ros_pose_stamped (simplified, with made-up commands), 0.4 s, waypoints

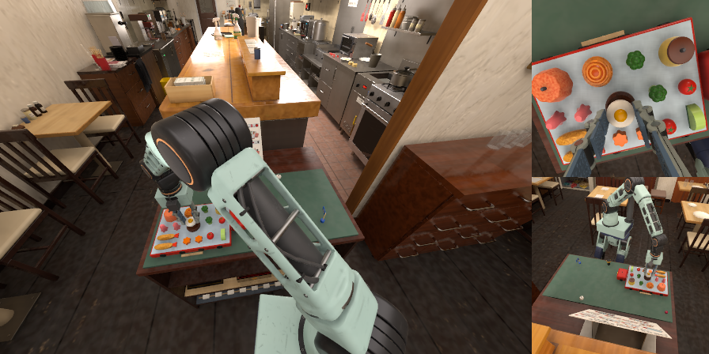R 345 471 96, 0 0 -100, 24 -97 0, 40. Base. Camera 1 142 707, 70 6 -71, 8 -100 0
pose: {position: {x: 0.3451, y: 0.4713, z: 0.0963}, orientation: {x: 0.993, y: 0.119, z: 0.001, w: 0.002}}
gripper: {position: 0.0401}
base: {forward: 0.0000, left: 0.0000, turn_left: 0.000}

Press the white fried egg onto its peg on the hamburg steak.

pose: {position: {x: 0.3451, y: 0.4710, z: 0.0886}, orientation: {x: 0.993, y: 0.118, z: -0.001, w: -0.001}}
gripper: {position: 0.0311}
base: {forward: 0.0003, left: -0.0007, turn_left: 0.000}
